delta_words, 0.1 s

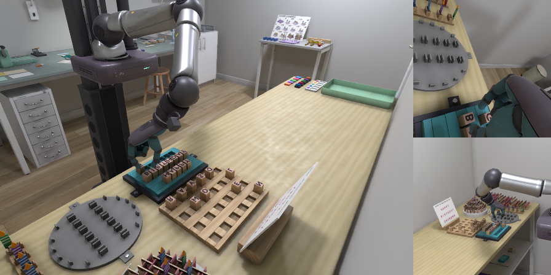R -163 425 562, 0 100 0, -99 0 -12, 14, tips 15 26 124, 15 67 125, 7 43 72, -10 40 64, -21 39 58. Camera 503, 1 51 86, 100 -2 0

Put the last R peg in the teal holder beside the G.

R right 15 near 18 ccw 25 open 1t500501500i500500500m500500501r500500502l500500502
